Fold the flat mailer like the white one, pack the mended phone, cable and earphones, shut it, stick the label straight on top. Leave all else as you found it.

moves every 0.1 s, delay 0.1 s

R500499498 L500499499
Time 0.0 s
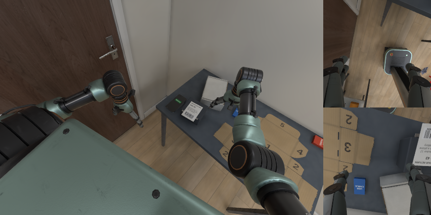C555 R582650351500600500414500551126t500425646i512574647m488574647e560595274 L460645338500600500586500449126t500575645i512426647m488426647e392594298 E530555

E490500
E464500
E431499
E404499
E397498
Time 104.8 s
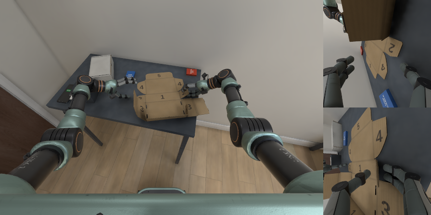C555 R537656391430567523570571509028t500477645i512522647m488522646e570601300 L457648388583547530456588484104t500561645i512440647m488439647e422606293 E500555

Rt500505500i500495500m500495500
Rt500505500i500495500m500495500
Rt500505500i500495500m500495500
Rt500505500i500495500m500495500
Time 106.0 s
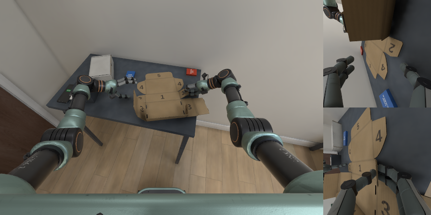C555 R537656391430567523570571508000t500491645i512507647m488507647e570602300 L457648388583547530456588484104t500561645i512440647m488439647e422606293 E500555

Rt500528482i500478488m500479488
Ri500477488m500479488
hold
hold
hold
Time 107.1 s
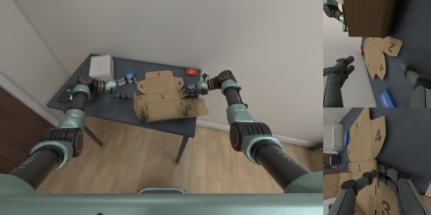C555 R537656390429566526570570512000t500493644i512506646m488507646e570605296 L457648388583547530456588484104t500561645i512440647m488439647e422606293 E500555

R499497488513503501500
R498497488513503501500
R498498487512503501500
R498497487512503501500
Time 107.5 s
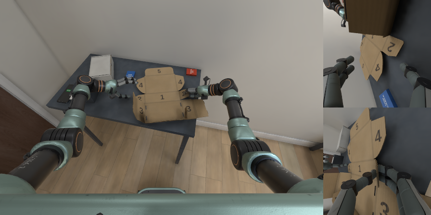C555 R537655387430559540570569522000t500493644i512507646m488507646e571615284 L457648388583547530456588484104t500561645i512440647m488439647e422606293 E500555

R497498486512504501500
R497498487512503501500
R497498488511503501500
R498498490511502501500
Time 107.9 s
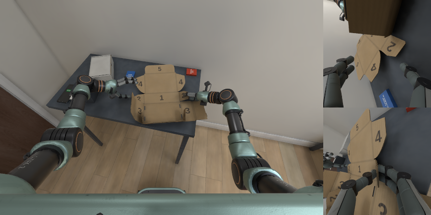C555 R536655382431551552570565529000t500493644i512507646m488506646e572622272 L457648388583547530456588484104t500561645i512440647m488439647e422606293 E500555

R498499492510502501500
R499499493509501500500
R499499495507501500500
R500499496505500500500
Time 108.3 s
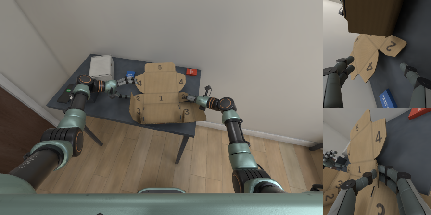C555 R535654379433542560571561536000t500493644i512507646m488506646e571625264 L457648389583547530456588484104t500561645i512440647m488439647e422606293 E500555

R500499498
hold
hold
L504500495500498500500
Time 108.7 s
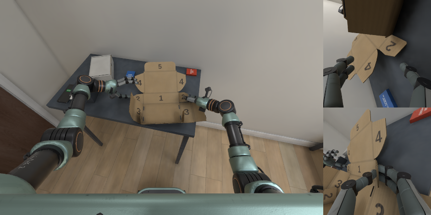C555 R535654379433540562571559539000t500493644i512507646m488506646e571625263 L457648389583547530456588484104t500561645i512440647m488439647e422606293 E500555

L508501492500497500500
L513501491
L515499494500499500500
L517499496500499500500
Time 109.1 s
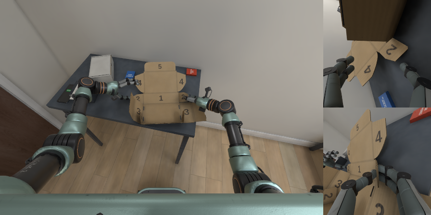C555 R535654379433540562571559539000t500493644i512507646m488506646e571625263 L460648387582547532456588483104t500561645i512440647m488439647e423610289 E500555

L516499497
R500499500498500500500 L515499497
R500499502494500500500 L512499498
R500499504490500500500 L508499498
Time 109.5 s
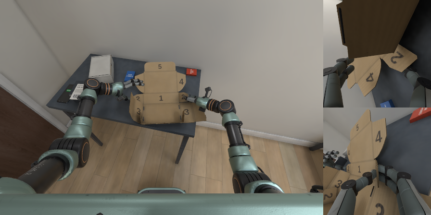C555 R535654379433541562571559538000t500493644i512507646m488506646e571625263 L466648385582547533456588482105t500562645i512440647m488439647e427613287 E500555

R500499505487500500500
R500499505484500500500
R499500505483500500500
R499500505485500500500 Lt500500501
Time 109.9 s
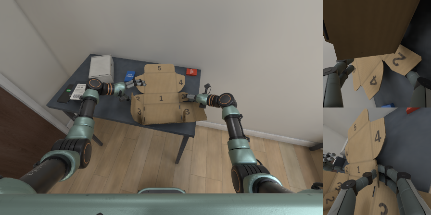C555 R535654381433551554571565527000t500493644i512506646m488507646e571623269 L468648385582547533456588482105t500562645i512440647m488439647e428613287 E500555

R500500504487501500500
R500500503491501500500
R500499501494500500500 L500499499
R500499500497500500500
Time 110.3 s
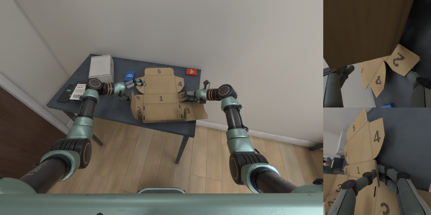C555 R535655382433560544571569514000t500493644i512506646m488507646e570620277 L468648385582547533456588482105t500562646i512440647m488439647e428613287 E500555

hold
hold
Lt500500499
Rt500520488i500483491m500483491 Li500503499m500504500
Rt500507497i500494498m500494498 L500501498500501501500i500510499m500512500
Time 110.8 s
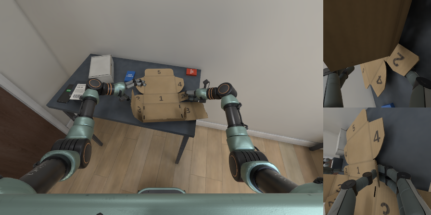C555 R535655383433561542571569512000t500493644i512506646m488507646e570619278 L468648385582547533456588482104t500562646i512440647m488439647e428613287 E500555

R501498498t500499500i500501500m500501500 L500502497499503503500t500501500i500511500m500512500
R506494495t500498500i500502500m500502500 L500503497498504504500t500501500i500512500m500512500
R511489493499500500500t500497500i500503500m500503500 L500504497498503504500i500513500m500512500
R513483491494501500500t500497500i500504500m500503500 L500505497499503504500i500512500m500512500
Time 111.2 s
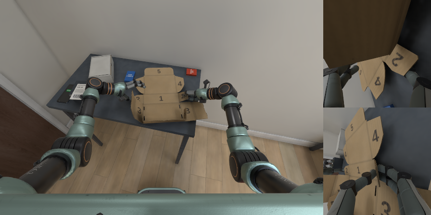C555 R536654382433561542571570512001t500491645i512508647m488510647e571619278 L468649385581550530453586483090t500559646i512451647m488452646e428612288 E500555

R511478492487502501500t500487500i500513500m500511499 L500506497499504504500i500512500m500512500
R507475494479503501500t500484500i500516500m500516499 L499506498498504504500t500491500i500505500m500505500
R501475497474503501500m500512500 L498507498498503504500t500478498i500513498m500513498
R488480498477502497500i500508500 L498506498498503504500t500466495i500522495m500522495
